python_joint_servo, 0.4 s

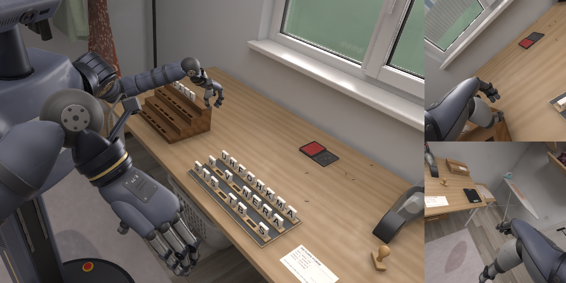R joints 102 50 -68 112 76 -98 58, 513 -203 1225, 0 0 -100, 100 0 0, 96, tips 15 -12 123, 21 106 124, 4 106 125, -13 107 122, -28 104 102. L joints -35 44 60 110 36 -80 32, 281 683 959, 1 5 -100, -54 -84 -5, 25, tips 15 -27 124, 23 -66 125, 7 -66 125, -10 -41 66, -21 -39 59. Torso joints 719. Base. Camera 680 -490 1646, -26 78 -58, 93 36 8
right.servo_j([1.781, 0.880, -1.179, 1.958, 1.335, -1.716, 1.009])
right.gripper.move(0.096)
right.move_thumb(0.015, -0.012, 0.123)
right.move_index(0.021, 0.106, 0.124)
right.move_middle(0.004, 0.106, 0.125)
right.move_ring(-0.013, 0.107, 0.122)
right.move_little(-0.028, 0.104, 0.102)
left.servo_j([-0.616, 0.775, 1.052, 1.917, 0.627, -1.401, 0.564])
left.gripper.move(0.025)
left.move_thumb(0.015, -0.027, 0.124)
left.move_index(0.023, -0.066, 0.125)
left.move_middle(0.007, -0.066, 0.125)
left.move_ring(-0.010, -0.041, 0.066)
left.move_little(-0.021, -0.039, 0.059)
torso.move(0.719)
base.move(0.000, 0.000, 0.000)

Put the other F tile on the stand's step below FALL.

right.servo_j([1.780, 0.880, -1.179, 1.959, 1.334, -1.715, 1.009])
left.servo_j([-0.460, 0.838, 0.699, 1.967, 0.450, -1.424, 0.838])
left.move_thumb(0.015, -0.026, 0.124)
left.move_ring(-0.010, -0.041, 0.065)
